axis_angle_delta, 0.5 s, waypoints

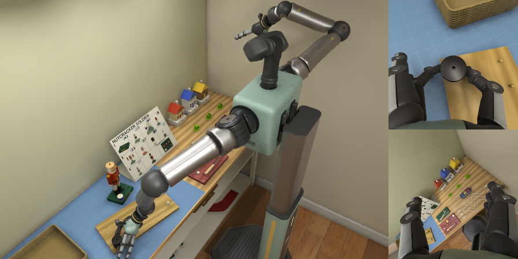R 401 -481 630, 63 -12 -77, -58 -73 -36, 126, tips 0 -75 145, 23 74 147, 0 74 147, -23 74 147. L 431 639 48, 34 62 -70, 87 -48 -1, 41, tips 0 30 144, 23 -91 139, 0 -29 146, -23 -90 139. Base. Camera -367 1024 1366, 48 -60 -64, -80 -60 -4

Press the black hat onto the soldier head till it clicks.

right position: 0.0 0.0 0.0; rotation: 0.75 -0.67 0.02 0.1
left position: 2.2 -1.6 4.1; rotation: -0.01 0.00 -1.00 1.5; gripper: 2.6; thumb: 0.0 -3.2 -1.3; index: 0.0 0.8 0.5; middle: 0.0 4.7 -2.4; ring: 0.0 1.1 0.6
base: 0.0 0.0 0.0
